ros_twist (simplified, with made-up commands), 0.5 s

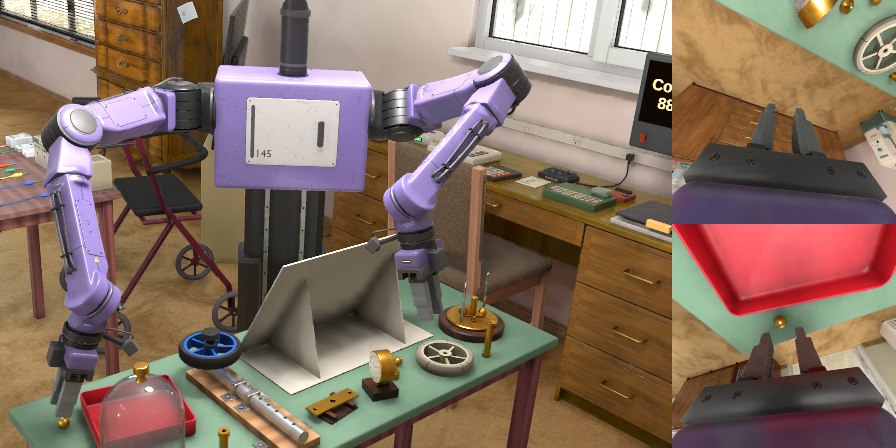R 561 -411 52, 12 -28 -95, 92 38 0, 33. L 528 245 231, 20 23 -95, -76 64 0, 26. Base. Camera 1818 -85 884, -93 11 -35, 9 99 6

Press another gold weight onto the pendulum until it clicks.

right_twist: {linear: {x: -0.003, y: -0.006, z: -0.064}, angular: {x: -0.02, y: 0.00, z: 0.00}}
right_gripper: {position: 0.033}
left_twist: {linear: {x: 0.000, y: 0.000, z: 0.000}, angular: {x: 0.00, y: 0.00, z: 0.00}}
left_gripper: {position: 0.026}
cmd_vel: {linear: {x: 0.000, y: 0.000}, angular: {z: 0.000}}
